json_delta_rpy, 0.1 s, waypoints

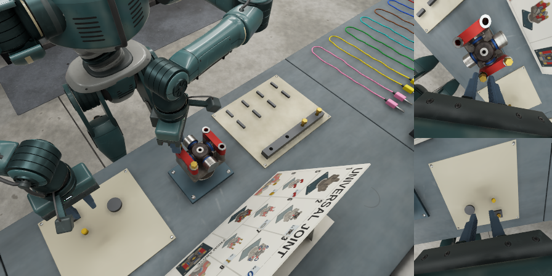R 429 -291 117, 1 0 -100, 0 -100 0, 27. L 444 -41 160, 1 1 -100, 68 -73 0, 22. Base. Camera 761 -211 716, -43 35 -83, 62 78 1

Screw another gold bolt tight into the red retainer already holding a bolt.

{"right": {"rotation": {"roll": 0.4, "pitch": -0.2, "yaw": 0.0}}, "left": {"position": {"x": -0.7, "y": -0.6, "z": 0.6}, "rotation": {"roll": -0.2, "pitch": -0.2, "yaw": 17.3}}, "base": {"forward": -0.3, "left": -0.2, "turn_left": 0.0}}
